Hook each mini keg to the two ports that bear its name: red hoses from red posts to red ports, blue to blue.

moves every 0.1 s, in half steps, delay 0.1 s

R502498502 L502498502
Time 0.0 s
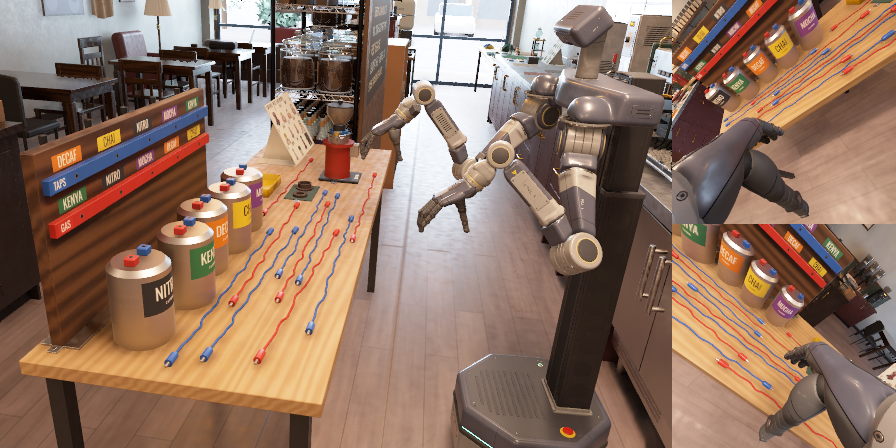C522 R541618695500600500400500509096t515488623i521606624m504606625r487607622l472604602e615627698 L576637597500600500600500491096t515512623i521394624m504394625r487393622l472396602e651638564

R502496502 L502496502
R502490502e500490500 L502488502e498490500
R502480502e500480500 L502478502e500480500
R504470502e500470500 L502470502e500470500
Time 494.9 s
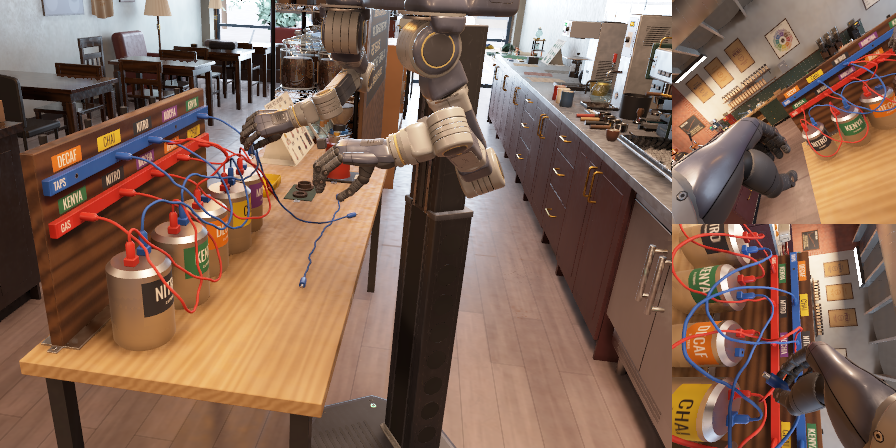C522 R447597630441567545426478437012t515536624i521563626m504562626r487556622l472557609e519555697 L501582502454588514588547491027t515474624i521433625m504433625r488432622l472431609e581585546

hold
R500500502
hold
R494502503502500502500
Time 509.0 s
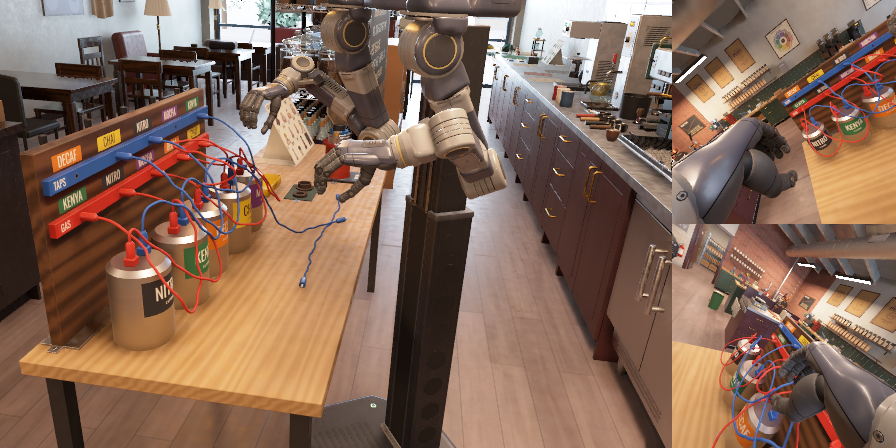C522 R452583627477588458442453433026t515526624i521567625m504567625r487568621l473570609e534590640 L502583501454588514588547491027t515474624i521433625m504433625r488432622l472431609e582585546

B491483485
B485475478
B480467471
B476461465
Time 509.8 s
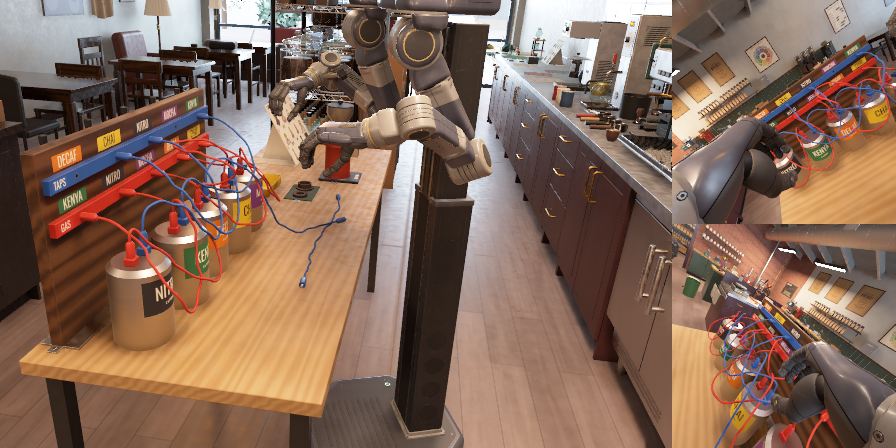C522 R467583676470588463431453445026t515526624i521567625m504567625r487568621l473570609e549590671 L494583543458588523584547475027t515474624i521433625m504433625r488432622l472431609e580585571

B465444449
B465444449
B466446450
B468449453
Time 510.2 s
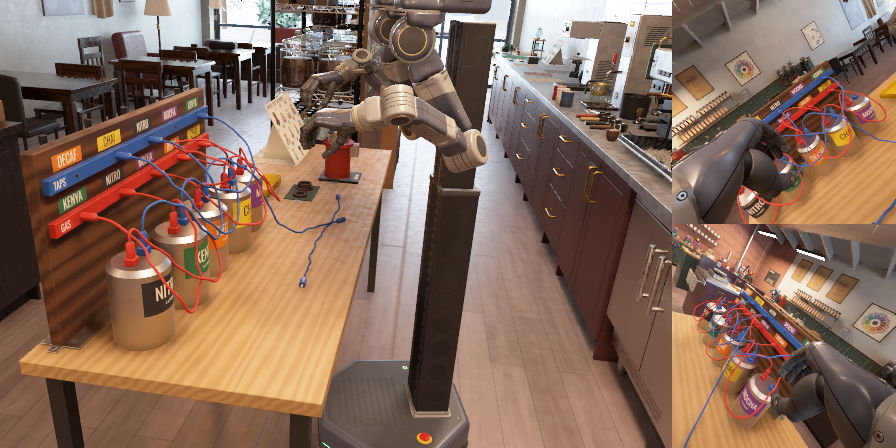C522 R486583712465588468424453455026t515526624i521567625m504567625r487568621l473570609e568590698 L493583576461588528580547463027t515474624i521433625m504433625r488432622l472431609e583585594

B471453457
B474458462
B478464467
B483471473
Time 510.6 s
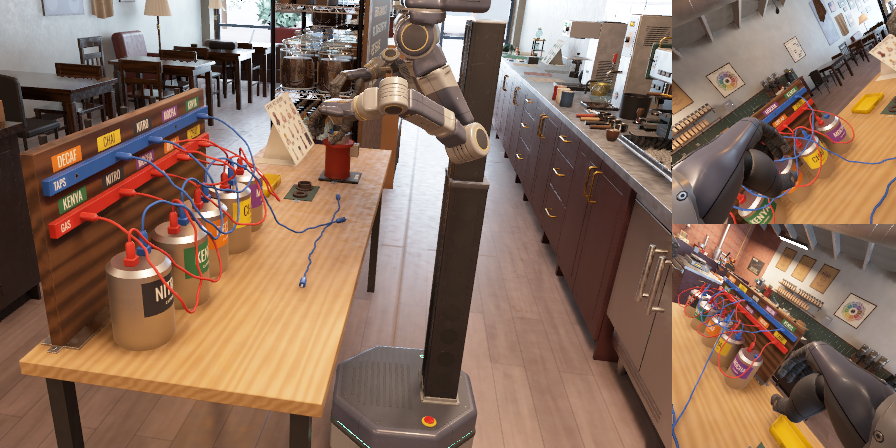C522 R511583747460588473418453467026t515526624i521567625m504567625r487568621l473570609e587590718 L498582612466588533574547452027t515474624i521433625m504433625r488432622l472431609e588585613

B488479480
B492487488
hold
hold
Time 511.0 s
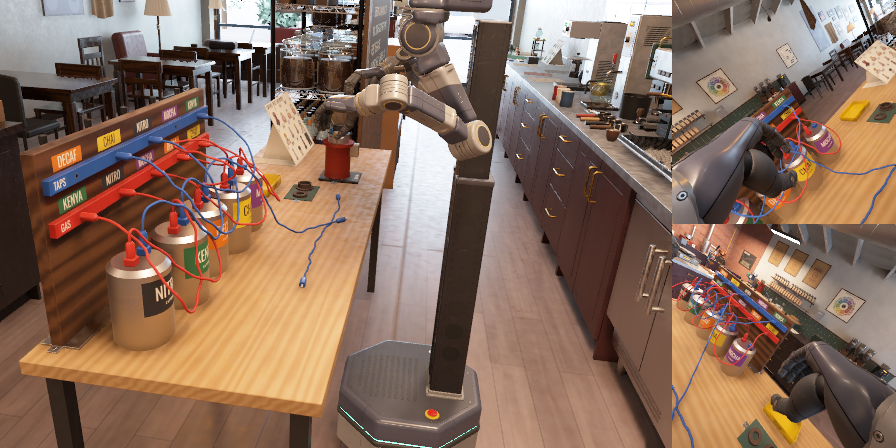C522 R521583758459588475417453471026t515526624i521567625m504567625r487568621l473570609e598590727 L501582624468588535571547448027t515474624i521433625m504433625r488432622l472431609e591585622

hold
hold
hold
hold
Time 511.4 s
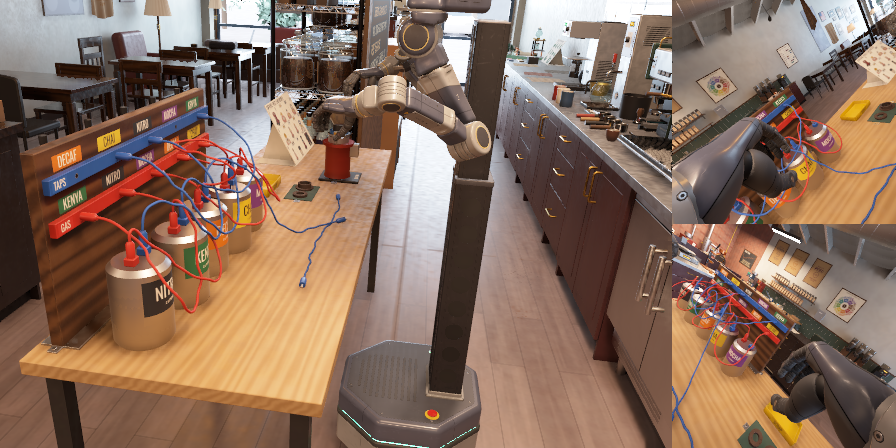C522 R519583756459588476416453471026t515526624i521567625m504567625r487568621l473570609e598590727 L500583622468588536571547448027t515474624i521433625m504433625r488432622l472431609e591585622

hold
hold
hold
hold
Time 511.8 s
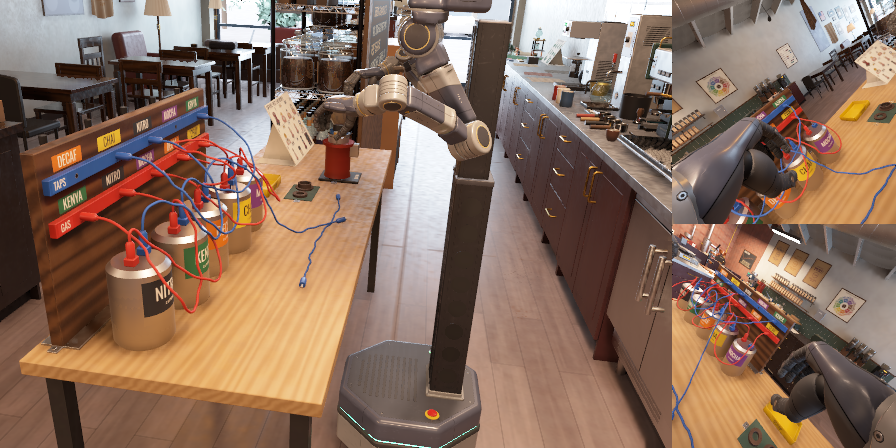C522 R520583757459588475416453471026t515526624i521567625m504567625r487568621l473570609e598590727 L500582623468588535571547448027t515474624i521433625m504433625r488432622l472431609e592585622

L502532540495512490500t500497500i500501500m500501500r500503500l500502500
L504566584492522481500t501487497i500506499m500503499
L505574598492524479500t500496499i500502500m500501500
L507576596492524479500t501487496i500507498m500504499
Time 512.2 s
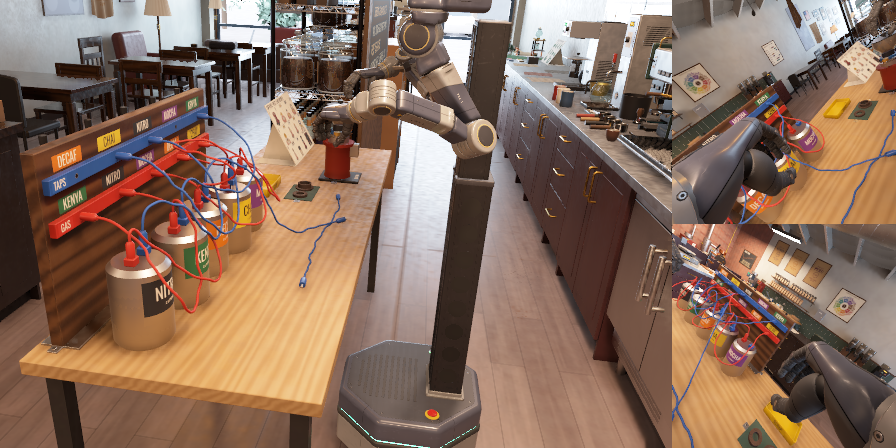C522 R520583757459588476416453471026t515526624i521567625m504567625r487568621l473570609e598590727 L501592634480592535569538439017t516467623i521436625m504435625r488434622l472432609e594584620

L505576594492522479500t500501500i500501500m500501500
L503576594492518479500t501493498i500504499m500502499
L503578594494516478500t499509503i500496501m500499501
L505578596496514482500
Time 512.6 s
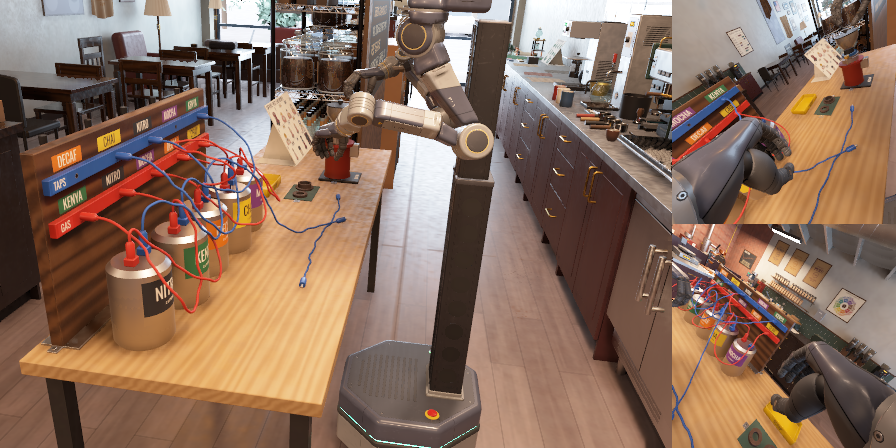C522 R520583757459588475416453471026t515526624i521567625m504567625r487568621l473570609e598590727 L503610655502595531563523426009t516462622i521439624m504437624r488435621l472432609e591584614

L507576598495510486500
L511576597495506492500
L513576597496504498500
L513574595494502503500
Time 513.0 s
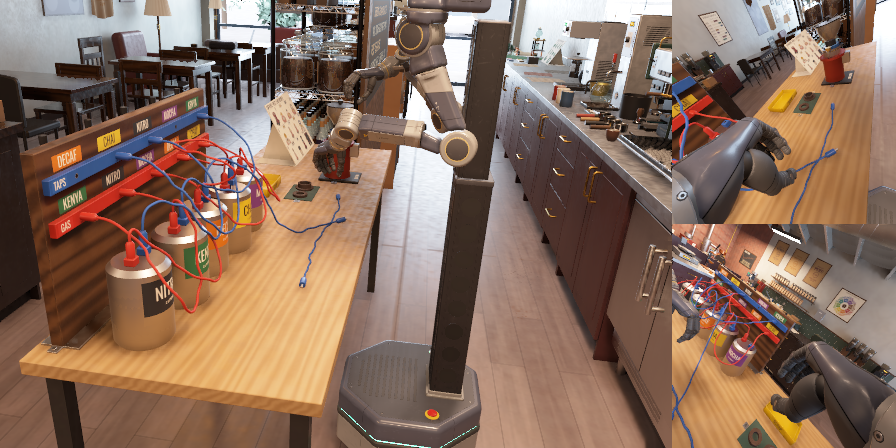C522 R520583757459588475416453471026t515526624i521567625m504567625r487568621l473570609e598590727 L505627677513596526559514421021t515471625i521435625m504435625r488435621l472432609e583588612

L515574597490500505500
L515576597489498507500
L514580591489498509500
L514584583489498509500
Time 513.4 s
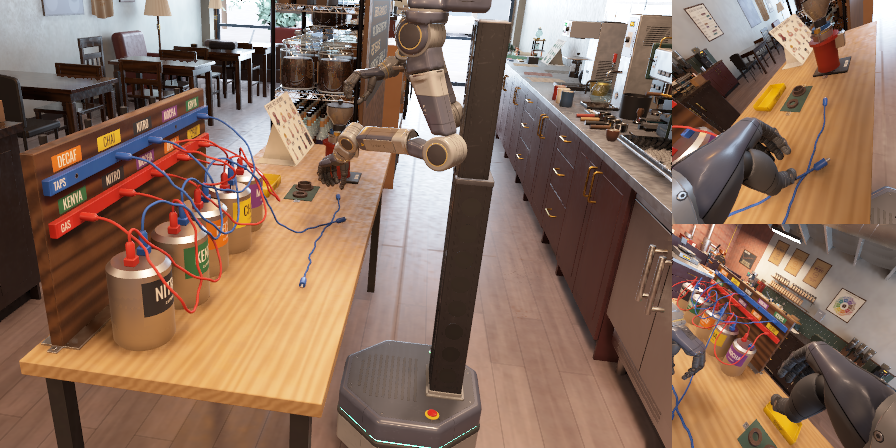C522 R520583757459588475416453471026t515526624i521567625m504567625r487568621l473570609e598590727 L508644698509598519558510419021t515471625i521435625m504435625r488435621l472432609e575591614

L511590557491496507500
L507592532493494507500
L503572512496494504500
L502544502498496504500
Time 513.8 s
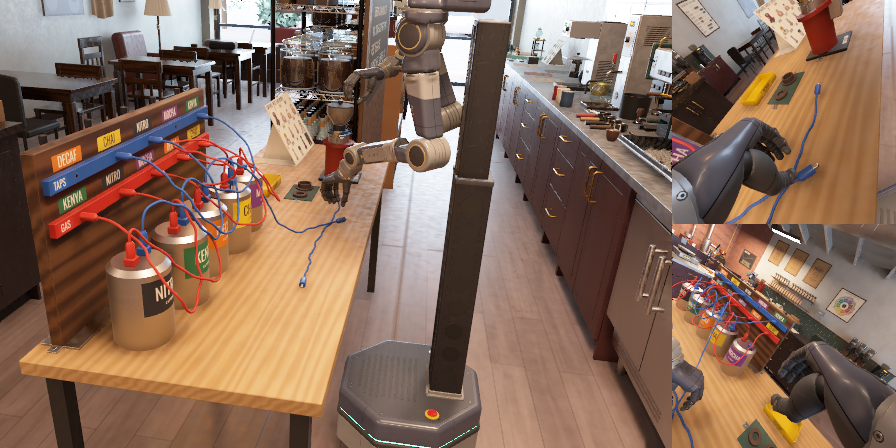C522 R520583757459588475416453471026t515526624i521567625m504567625r487568621l473570609e598590727 L510664709504599511560507420021t515471625i521435625m504435625r488435621l472432609e565594619

L502520498
hold
L500500498
hold
L500502498500498500500t500499500i500502500m500501500r500501500l500502500
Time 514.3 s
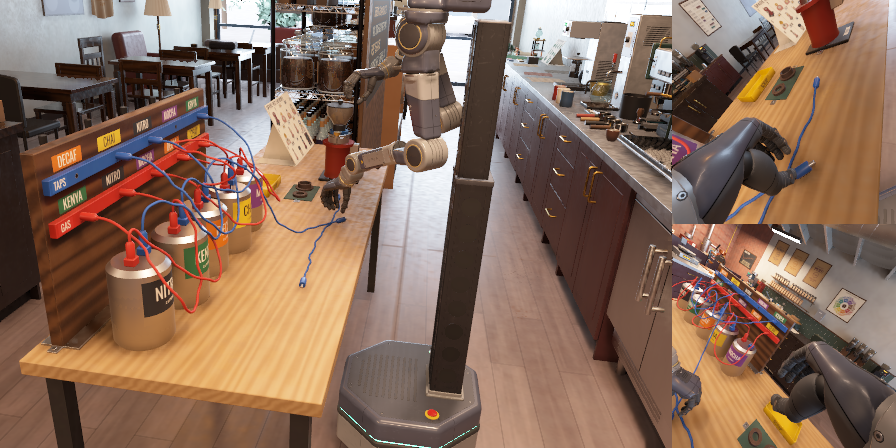C522 R520583757459588475416453471026t515526624i521567625m504567625r487568621l473570609e598590727 L510668709503599511561507421021t515471625i521435625m504435625r488435621l472432609e564595620

L503516492500492500500
L505530488500488500500r500501500
L505530491
L504526498500498500500
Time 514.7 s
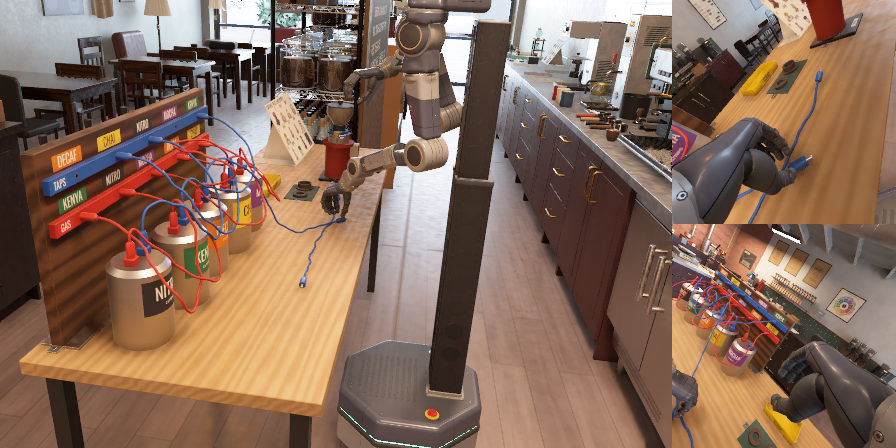C522 R520583757459588475416453471026t515526624i521567625m504567625r487568621l473570609e598590727 L510673708502599511565507425019t515470625i521437625m504436625r488436621l472434609e564595620

L500522498
L500516498
L504512496
L507508491
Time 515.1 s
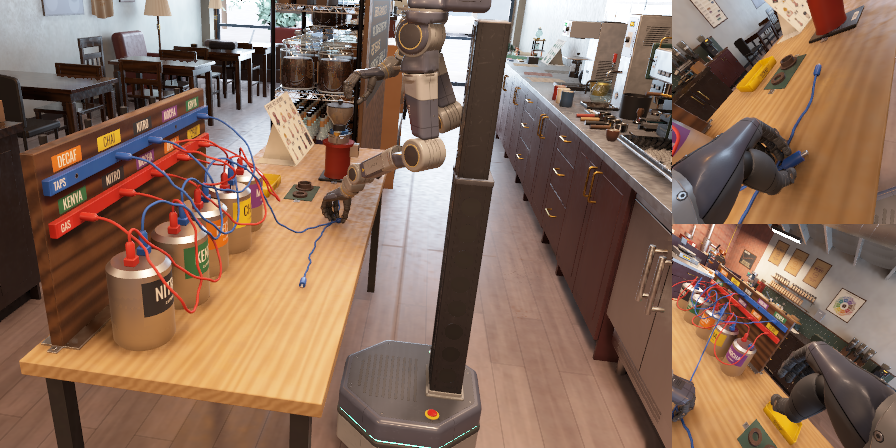C522 R520583757459588475416453471026t515526624i521567625m504567625r487568621l473570609e598590727 L510677707502599511566507425019t515470625i521437625m504436625r488436621l472434609e562595621

L507508491
L504510496
hold
Lt500495500i500503500m500504500r500503500l500504500
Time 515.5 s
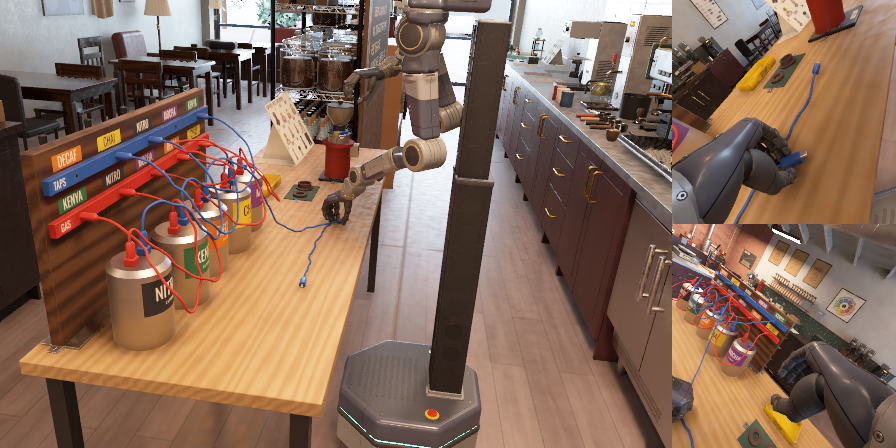C522 R520583757459588475416453471026t515526624i521567625m504567625r487568621l473570609e598590727 L511678707502599511565508425019t515470625i521437625m504436625r488436621l472434609e563595621

L504508498t500495500i500504500m500505500r500504500
Lt500494500m500505500r500504500l500504500
Lt500497499i500499500m500501499r500506500l500505500
Lt501485495i500506498m500504498r500509500l500505500
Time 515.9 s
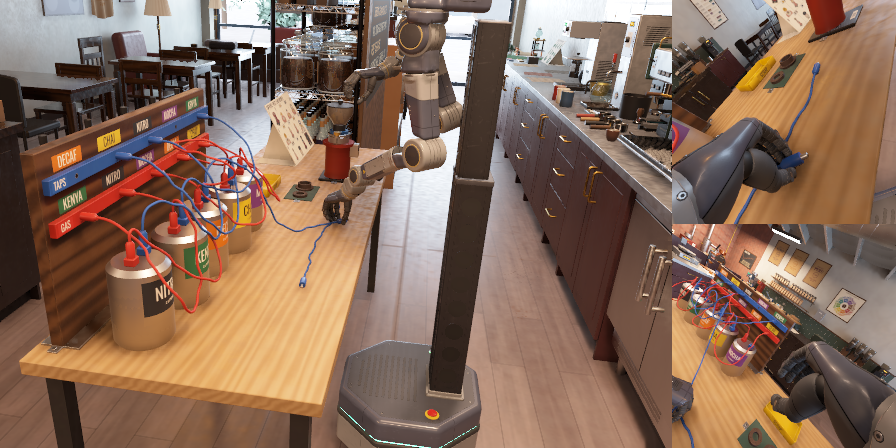C522 R520583757459588475416453471026t515526624i521567625m504567625r487568621l473570609e598590727 L511678707502599511565508425015t515469625i521439625m504440626r487437622l472439609e563595621

Lt503475491i499512496m500507497r500504499l500504500
Lt503469486i499517494m500510496r501505498
Lt503470487r501505498
Lr500504499
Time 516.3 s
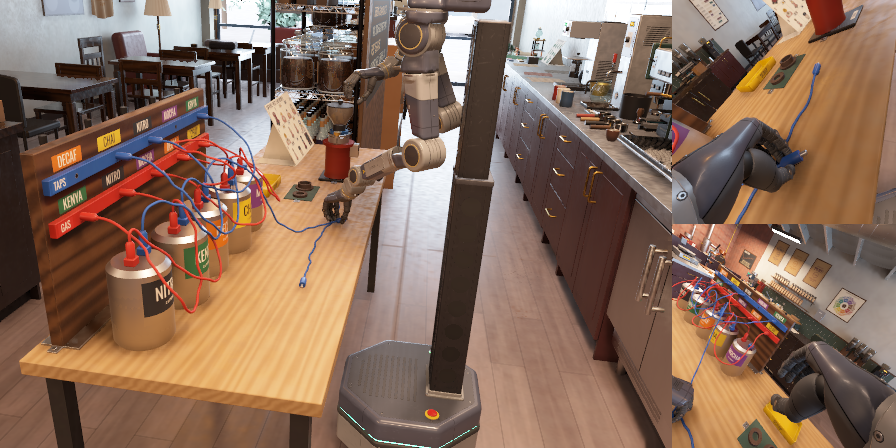C522 R520583757459588475416453471026t515526624i521567625m504567625r487568621l473570609e598590727 L510678707501599512565508425011t515465624i521438626m503440626r488440621l472443609e562595621

hold
hold
L505492493
L503472492
